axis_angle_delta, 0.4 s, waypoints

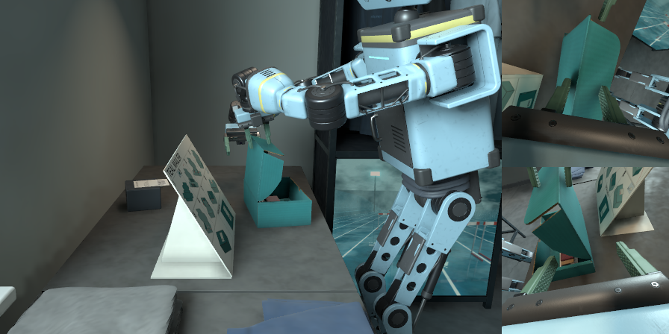R 519 -184 173, -4 85 -52, 100 5 0, 98. L 480 -47 233, -22 -27 -94, -97 -6 24, 48. Base. Camera 640 1404 540, -9 -96 -26, -100 9 1

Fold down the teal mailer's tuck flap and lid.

right position: 6.9 3.4 -5.0; rotation: -1.00 -0.06 0.02 15.7; gripper: 11.0
left position: -3.0 -0.1 -1.7; rotation: 0.04 -1.00 0.05 8.1; gripper: 5.0
base: 0.0 0.0 0.0
